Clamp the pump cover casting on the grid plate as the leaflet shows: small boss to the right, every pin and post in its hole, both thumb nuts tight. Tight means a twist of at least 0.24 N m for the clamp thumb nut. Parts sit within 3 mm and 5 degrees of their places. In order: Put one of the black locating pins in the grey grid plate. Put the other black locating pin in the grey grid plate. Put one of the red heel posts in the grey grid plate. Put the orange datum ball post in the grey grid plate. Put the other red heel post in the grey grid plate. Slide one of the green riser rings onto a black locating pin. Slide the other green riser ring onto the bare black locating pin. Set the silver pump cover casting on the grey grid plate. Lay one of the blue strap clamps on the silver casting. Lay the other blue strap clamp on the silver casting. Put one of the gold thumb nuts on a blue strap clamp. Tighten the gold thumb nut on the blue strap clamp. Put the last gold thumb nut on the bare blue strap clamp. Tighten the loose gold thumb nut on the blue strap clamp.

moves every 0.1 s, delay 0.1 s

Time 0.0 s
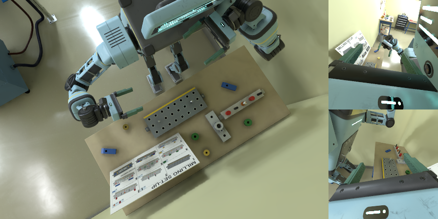C582 R469738297589522539545458421110e384776322 L525679328421520442442506581110e613731354

hold
B499498501
B497492502
B494484505
B492477507
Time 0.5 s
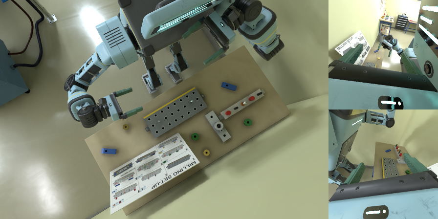C582 R467738297589522540546458422110e381776321 L523679328422520441441506581110e610731354

B490471509
B489468509
B489468510
B489471509
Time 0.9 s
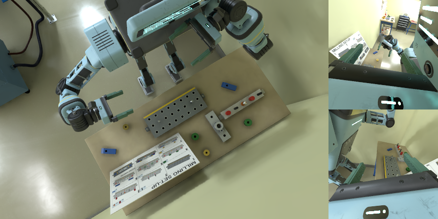C582 R455738293588522543548458423110e370776316 L510679326423520439439506579110e598731355

B491475508
B493480506
B495487504
B498494502
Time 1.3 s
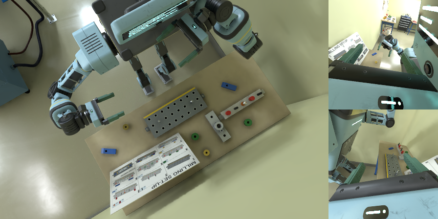C582 R447738291587522544549458424110e362776312 L502679325425520438437506578110e589731356

hold
hold
hold
hold
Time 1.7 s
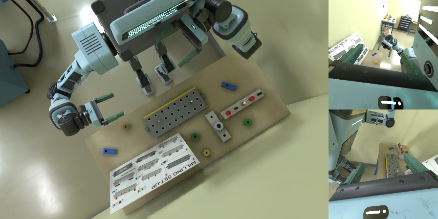C582 R448738291587522544550458424110e362776312 L502679325425520437437506578110e589731356

hold
hold
hold
L509506494501497499460
L519512487503493497460
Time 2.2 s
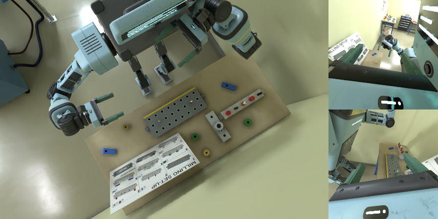C582 R448738291587522544550458424110e362776312 L502680325425520437437506577110e589731357

L530518480505489495460
L538522475507486494460
L542523474508485494460
L542522475508485494467
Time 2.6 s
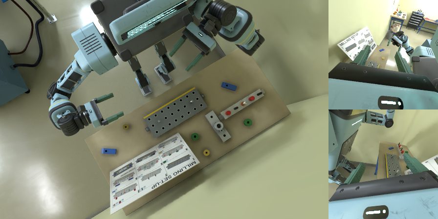C582 R448738291587522544550458424110e362776312 L516688316439531427425505566056e595733364

L541522477509485494500
L541523479509484495500
L539523481509484495500
L538523482509484496500
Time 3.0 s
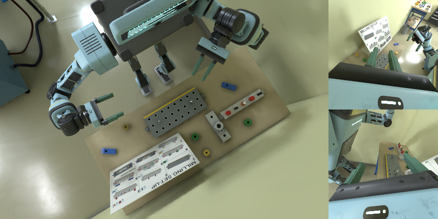C582 R448738291587522544550458424110e362776312 L534698306459545421412504548030e600734370

L537523484509484496500
L537524485510485497500
L536525487510485498500
L535526489510484498500
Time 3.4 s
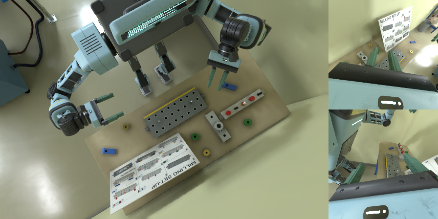C582 R448738291587522544550458424110e362776312 L552710299482560422403503525030e602734374

L534528490510484498500
L533529492510485499500
L532531493510485500500
L530532495510484501500
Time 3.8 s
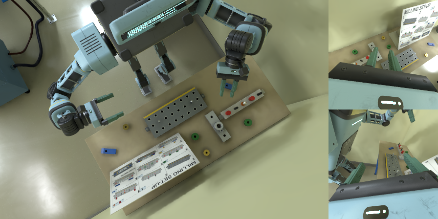C582 R448738291587522544550458424110e362776312 L567722295500571430400502502030e604736376

L529535497510484501500
L529538498510485501500
L528542499510485502500
L526545501509485503500
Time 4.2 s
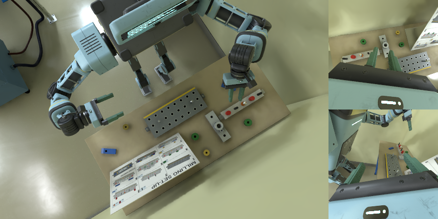C582 R448738291587522544550458424110e362776312 L579739294513581443402501479030e604740378

L523548502508486503500
L520549503507487503500
L517550503507489503500
L514550503506491502500
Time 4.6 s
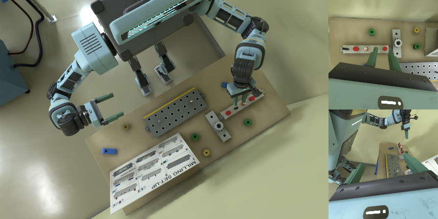C582 R448738291587522544550458424110e362776312 L588758295519587455407500462030e605749382

L510543503504494502500
L506533502502496502500
L503521501501497501500
L501512501
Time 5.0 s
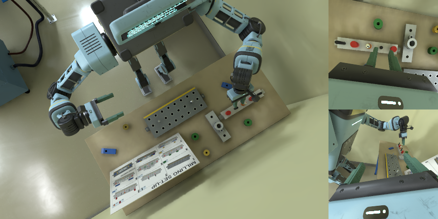C582 R448738291587522544550458424110e362776312 L592775296520590461411500454030e604755385

L500505500
hold
L500500500
hold
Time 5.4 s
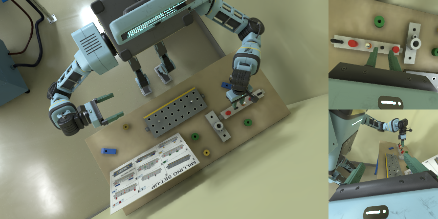C582 R448738291587522544550458424110e362776312 L592777297520590462411500454030e604756385

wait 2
L502509498
L504520495
L505529493
L505530492
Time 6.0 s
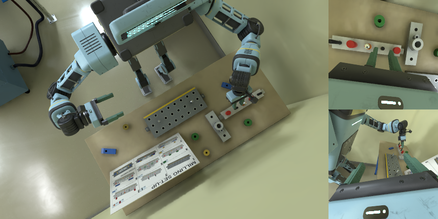C582 R448738291587522544550458424110e362776312 L593784295520590462411500454030e604759386

L503523494
L502511497
hold
hold
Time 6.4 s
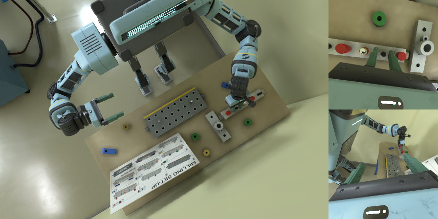C582 R448738291587522544550458424110e362776312 L594790293520590462411500454030e603761386

hold
L500500499500499500470
hold
L500500500500500500500
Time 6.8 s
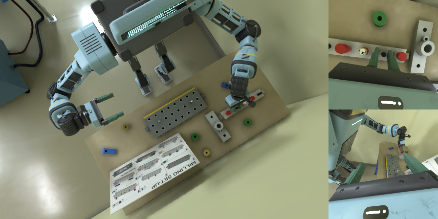C582 R448738291587522544550458424110e362776312 L594790293520590462412500453011e602761386

hold
hold
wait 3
L500487500
L499473499
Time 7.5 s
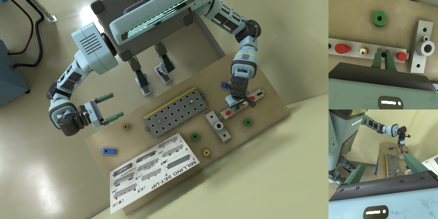C582 R448738291587522544550458424110e362776312 L594790293520590462412500453011e603761385

L492465495500502500500
L482465490500503500500
L468470486500505500500
L456478484500507500500
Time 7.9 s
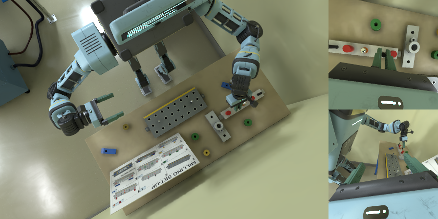C582 R448738291587522544550458424110e362776312 L589775290519590461410500456011e601754377

L447486488500508500500
L444492493500508500500
L444497500500508500500
L444501505500507500500e488495482
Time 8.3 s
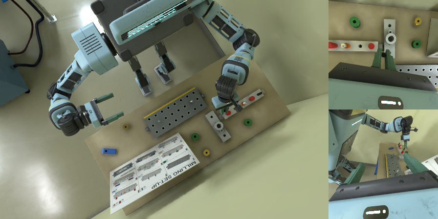C582 R448738291587522544550458424110e362776312 L563770286514590459405500468011e594754366

L444505509500507500500e490493484
L445508512500507500500e490491485
L446513515501506501500e488497486
L451516516501505501500
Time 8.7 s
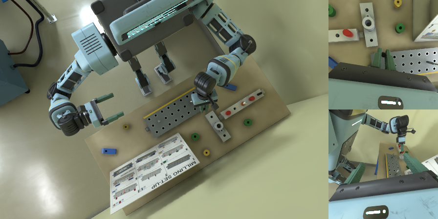C582 R448738291587522544550458424110e362776312 L539773291510590458403500478011e589751360

L461520515500504501500
L473520511500503500500
L486516506500502500500
L495510502
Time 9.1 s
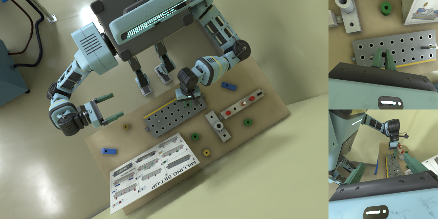C582 R448738291587522544550458424110e362776312 L527782295508590457402500482011e585756357

L499505501
hold
L500500500
hold
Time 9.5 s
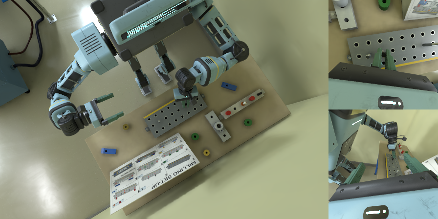C582 R448738291587522544550458424110e362776312 L526783295508590457402500482011e585757357

hold
L500504500
L499509500
L499511500
L500510500
L501510500
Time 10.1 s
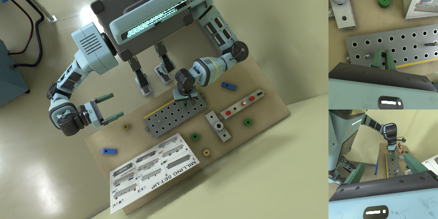C582 R448738291587522544550458424110e362776312 L526786295508590457402500482011e585759358

L500511500
L500508500
L500504500
L500501500
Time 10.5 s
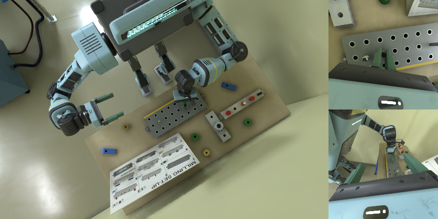C582 R448738291587522544550458424110e362776312 L526790295508590457402500482011e585761359

hold
hold
L500501500500500500512
hold
hold
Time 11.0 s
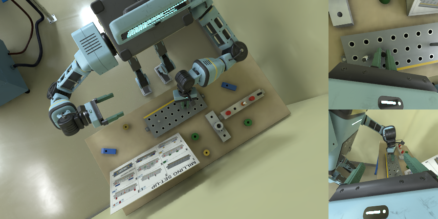C582 R448738291587522544550458424110e362776312 L526791295508590457402500482023e585761359

hold
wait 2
L500492500500500500507
L500484500
L500477500
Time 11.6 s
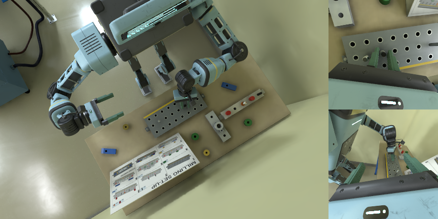C582 R448738291587522544550458424110e362776312 L526787295508590457402500482030e585759358

L501473500e501481493
L505463501501499500500e507463493
L511455502501498499500e513448498
L524456505500496499500e518454509
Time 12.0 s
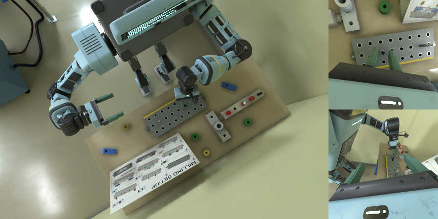C582 R448738291587522544550458424110e362776312 L528772296509590458402501481030e587744356

L536464507500494500500e524461521
L545476509500492501500e526474528
L550483510500491500500
L552492511500491500500
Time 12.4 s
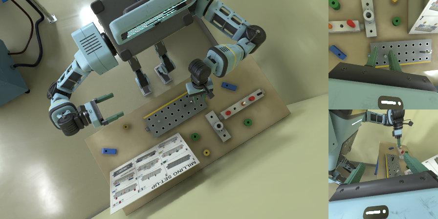C582 R448738291587522544550458424110e362777312 L549759300514590459405500469030e598733367

L553497510500491500500
L554502510500491500500
L554505511500491499500
L553508511499491499500
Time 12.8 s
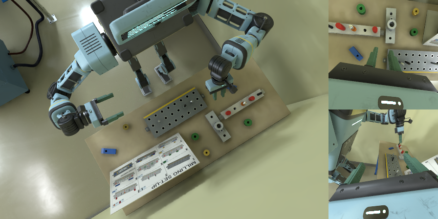C582 R448738291587522544549458424110e362776312 L573761305520590461410500456030e606735382

L552510510499491500500
L551512510500491500500
L551513510500491499500e508502530
L551514511500491499500
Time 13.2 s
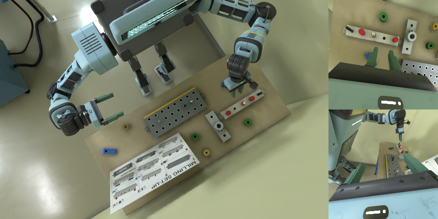C582 R448738291587522544549458424110e362776312 L592765309524590463416500446030e611737396

L551515511500491500500
L550518510500492500500
L548518510499492499500
L540517509499493499500
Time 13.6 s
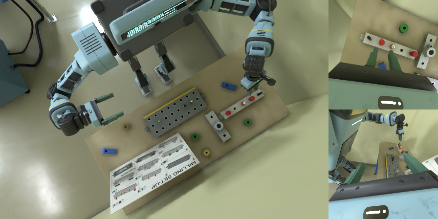C582 R448738291587522544550458424110e362776312 L616773314530589466425500434030e612740406

L531514506500495500500
L519511504500497500500
L510506502
L503503501500499499500
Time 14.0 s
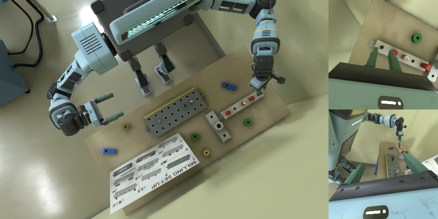C582 R448738291587522544550458424110e362776312 L624777316531589467427500432030e613741410

hold
hold
hold
hold
L502508498
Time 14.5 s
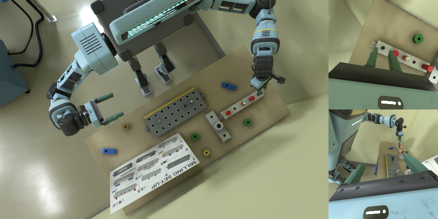C582 R448738291587522544550458424110e362776312 L624778316532589467427501431030e613741409

L504517495
L506526493500500501500
L507529493
L505522495
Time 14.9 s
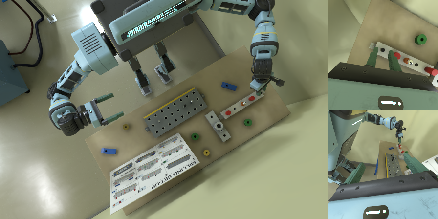C582 R448738291587522544550458424110e362776312 L626787313531589468427500431030e612745408

L502511497
hold
hold
hold
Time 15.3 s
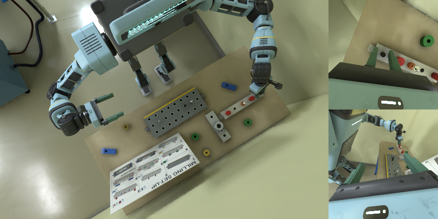C582 R448738291587522544550458424110e362776312 L626790313531589467427500431030e612746407

L501500500500500500470
hold
L500500500
hold
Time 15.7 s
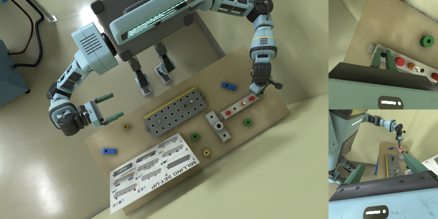C582 R448738291587522544550458424110e362776312 L627790313531589467427500431011e612746407

hold
hold
R506501491500500500460 L500487500
R514502480500500500460 L498473500
R522502468500500500460 L492466498500502500500
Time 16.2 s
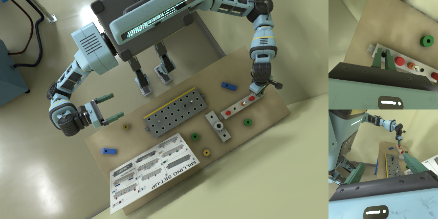C582 R449738289587522544550458424100e362774309 L627786313531589467427500431011e612744407

R527502461500501501460 L482467495500504500500
R529502458500502502460 L470472491500507499500
R529502458499503502473 L459479489500509500500
R529503457499505503500 L452487488500510500500
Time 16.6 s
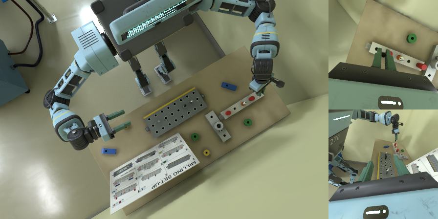C582 R462740270587525543549459423037e367764295 L614773309528589464421500439011e612741403

R531503456499506505500 L450490487500511500500
R532504456499508508500 L448494486500512500500e496497479
R532506455499511510500 L447497485500512501500
R527507461499513511500 L447499486500512500500
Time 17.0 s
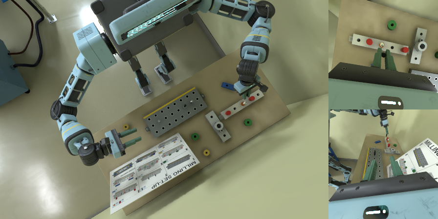C582 R474742253588533535546462420037e381761282 L595770304523589460413501451011e610740393

R522508468499514512500 L446500487500512500500
R516508476500514513500 L446502487500512500500
R511508482501514513500 L447503486500511500500
R508509487502514513500 L446504486500512500500
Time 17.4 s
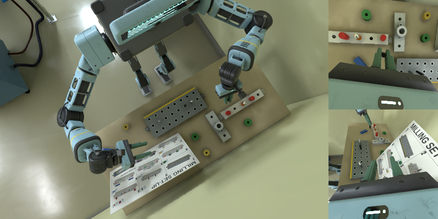C582 R482745240585549518536470412037e388756277 L571770298516589457406501467011e605742380

R505509491502514512500 L447505487500512501500e483501469
R502510495502514512500 L447506487500512501500e481501469
R500510499503514513500 L447506487500512500500e478503468
R498511501504513513500 L447507487500512500500e476503468
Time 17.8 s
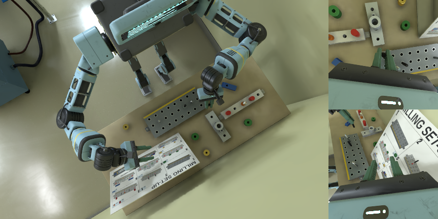C582 R484750237577564503522479405037e388752276 L548773292507589456401501485011e597743366

R497512503505513512500 L447508487500511500500
R495514505505513512500 L447509487500511500500
R494514506505513511500 L447509487499512501500
R493517508507513511500 L448510487500512501500
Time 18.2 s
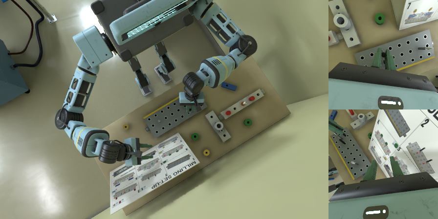C582 R482755239563577494505488401037e388750275 L525776286500589455400501502011e584745353

R492518510507513511500 L449511488500511500500
R493519510506511509500 L455511490500510500500
R494518509505509507500 L464510492499508500500
R496515506504506505500 L478507494499505500500
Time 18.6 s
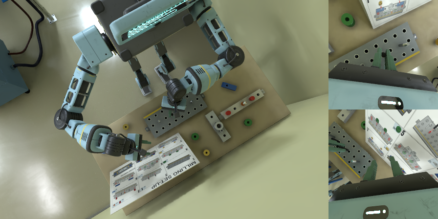C582 R479763243550586492488497401037e388750275 L504781281493590456402501517011e572747344

R498509503503503503500 L488506497
R499505502 L496503499500501501500
L499501500
R500500500
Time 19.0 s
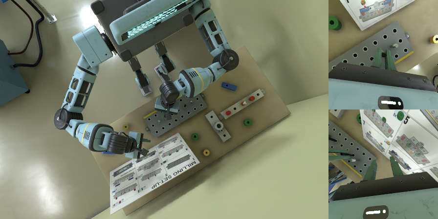C582 R478767244547588493484500401037e388750276 L500783280491589456402500521011e570748343

hold
hold
L501504500
L501508500
L501510500
